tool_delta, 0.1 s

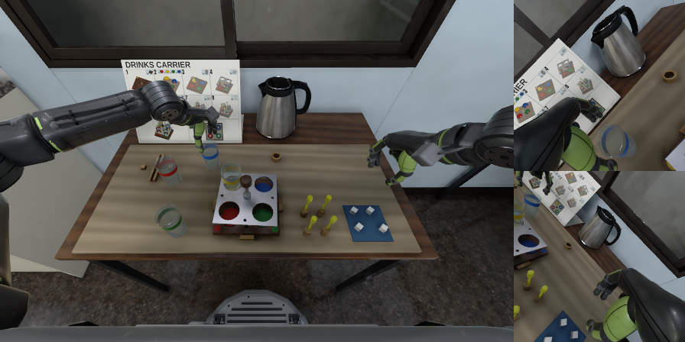R 291 371 293, 0 100 0, -25 0 97, 40, tips 15 19 124, 24 74 125, 6 75 125, -10 40 66, -21 39 60. L -158 440 476, 0 100 0, -25 -1 -97, 72, tips 15 -4 124, 24 -90 125, 6 -90 125, -10 -40 66, -21 -39 59. Base. Head 0 52. Camera 586, 0 78 62, 100 0 0

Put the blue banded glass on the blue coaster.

R500500500500500500501t500500500i500500500m500500499r500500500l500500500 L501500511500500500501t500500500i500500500m500500500r500500500l500500499 B500500500
